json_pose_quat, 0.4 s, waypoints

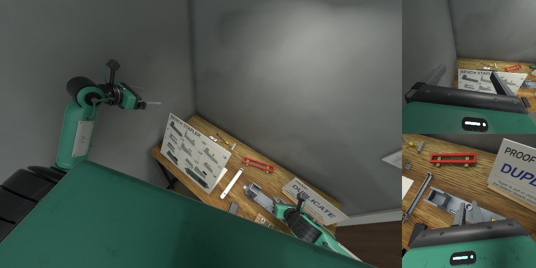R 388 -283 93, 61 12 -79, 19 -98 0, 17. L 491 375 475, 77 -29 -57, -41 -91 -9, 110. Base. Camera 123 24 836, 57 20 -80, 32 -95 0
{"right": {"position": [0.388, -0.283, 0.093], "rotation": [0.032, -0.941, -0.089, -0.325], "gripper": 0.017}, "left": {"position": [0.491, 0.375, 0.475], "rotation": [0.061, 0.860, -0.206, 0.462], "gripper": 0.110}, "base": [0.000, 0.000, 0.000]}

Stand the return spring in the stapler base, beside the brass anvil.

{"right": {"position": [0.374, -0.296, 0.066], "rotation": [0.025, -0.943, -0.072, -0.324], "gripper": 0.000}, "left": {"position": [0.492, 0.375, 0.474], "rotation": [0.061, 0.861, -0.206, 0.462]}}
